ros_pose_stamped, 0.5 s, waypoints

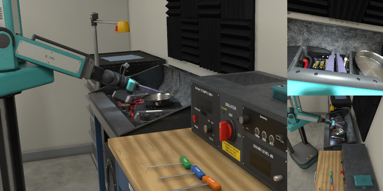R 486 587 897, 70 60 -38, 66 -75 1, 8. Camera 1457 -1221 1340, -49 84 -22, 87 49 -5
pose: {position: {x: 0.4864, y: 0.5870, z: 0.8968}, orientation: {x: -0.778, y: -0.293, z: -0.522, w: 0.192}}
gripper: {position: 0.0080}

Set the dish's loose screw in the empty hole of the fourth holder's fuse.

pose: {position: {x: 0.4873, y: 0.5862, z: 0.8977}, orientation: {x: -0.778, y: -0.292, z: -0.522, w: 0.192}}
gripper: {position: 0.0052}
